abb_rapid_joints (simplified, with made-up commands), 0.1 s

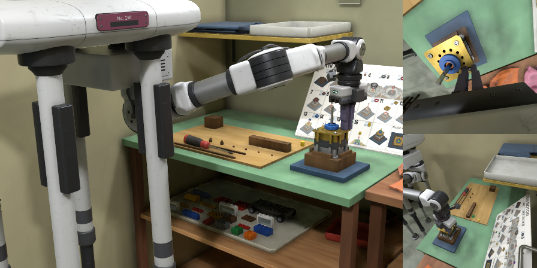R joints 80 111 -93 80 -69 91 105, 692 -361 918, -1 0 -100, 96 -26 -1, 9. Torso joints 521. Base. Camera -696 -983 1309, 73 62 -27, 64 -77 -2
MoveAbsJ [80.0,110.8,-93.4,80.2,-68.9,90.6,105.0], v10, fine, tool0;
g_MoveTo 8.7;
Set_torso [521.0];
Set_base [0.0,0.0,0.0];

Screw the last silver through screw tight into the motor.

MoveAbsJ [79.9,112.1,-95.0,80.3,-67.3,88.8,133.5], v80, fine, tool0;
g_MoveTo 0.3;
Set_base [0.0,-0.2,0.0];
